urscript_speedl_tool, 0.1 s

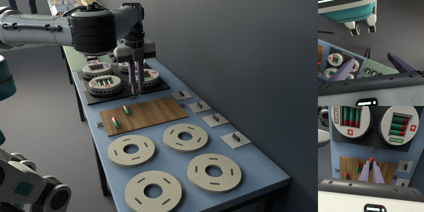R -84 434 851, 0 100 0, 93 0 38, 13. L -525 198 1094, 0 100 0, -81 0 59, 128. Base. Camera 483, -1 51 86, 100 2 0

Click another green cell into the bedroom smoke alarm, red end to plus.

speedl(in_tool([0.218, -0.068, -0.053, 0.00, 0.00, 0.00]), a=5) # right
rq_move(255) # right
speedl(in_tool([0.000, 0.000, 0.000, 0.00, 0.00, 0.00]), a=5) # left
rq_move(0) # left
set_base([0.000, 0.000, 0.00])
